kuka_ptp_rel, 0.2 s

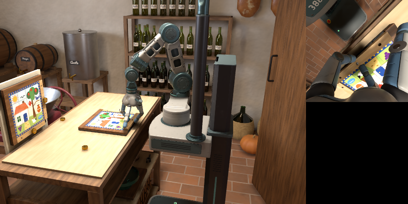R joints 86 -110 7 136 0 36 23, 316 -57 868, 0 0 -100, 100 1 0, 20, tips 0 -17 157, 126 0 136, 0 22 156, -127 0 136. Torso joints 571. Base. Camera -165 1301 1510, 24 -90 -35, -97 -26 0

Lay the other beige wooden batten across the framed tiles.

PTP_REL {A1 0.01, A2 -0.02, A3 -0.32, A4 0.00, A5 0.00, A6 0.31, A7 0.00}
GRIP(19.3)
SET_thumb({thumb_x 0.0, thumb_y -10.8, thumb_z 4.6})
SET_index({index_x -0.2, index_y 0.0, index_z 1.3})
SET_middle({middle_x 0.0, middle_y 13.9, middle_z 6.4})
